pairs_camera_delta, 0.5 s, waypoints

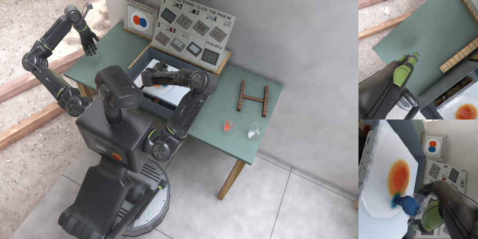R -63 -228 1408, 64 15 75, -39 -78 49, 47, tips 15 13 124, 24 75 125, 7 75 125, -10 43 56, -22 42 51. L -401 -375 1403, 70 59 40, 53 -6 -85, 28, tips 56 -103 74, 27 -143 97, 4 -150 106, -17 -145 98, -40 -123 85. Base. Camera 2002, 6 -55 -84

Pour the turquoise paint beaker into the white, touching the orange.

R: position x=-10 y=-3 z=-13 rotation rx=+7.1 ry=+14.5 rz=-9.0 grip=-15 thumb thumb_x=+2 thumb_y=+19 thumb_z=-2 index index_x=-1 index_y=-9 index_z=-2 middle middle_x=+0 middle_y=-9 middle_z=-2 ring ring_x=+0 ring_y=+0 ring_z=+0 little little_x=+0 little_y=+0 little_z=+0 | L: position x=+0 y=+0 z=+0 rotation rx=+0.1 ry=+0.0 rz=+0.0 grip=+1 thumb thumb_x=+0 thumb_y=+0 thumb_z=+0 index index_x=-1 index_y=+1 index_z=+0 middle middle_x=+0 middle_y=-3 middle_z=-4 ring ring_x=+0 ring_y=+0 ring_z=+0 little little_x=+0 little_y=+0 little_z=+0 | base forward=+0 left=+0 turn_left=+0.0
